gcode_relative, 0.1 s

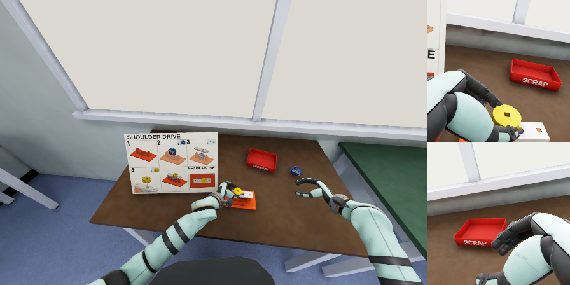R 360 -369 152, 41 71 -57, 87 -50 0, 36, tips 13 15 104, 18 63 105, 4 64 105. L 394 -133 91, 7 -81 -58, -100 -9 0, 13, tips 13 -21 105, 13 -57 106, 5 -37 55. Base. Camera 82 -9 676, 73 -5 -68, -7 -100 0

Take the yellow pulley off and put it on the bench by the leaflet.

T1 G91 G1 X-0.1 Y0.3 Z0.3 A0.0 B0.0 C0.0 S35.8
T2 G91 G1 X-3.3 Y19.7 Z0.0 A0.0 B0.0 C0.0 S0.0
T2 M100 (thumb) 0.0 -1.4 -0.9
T2 M100 (index) 0.1 1.6 -0.6
T2 M100 (middle) 0.0 -0.7 -1.2
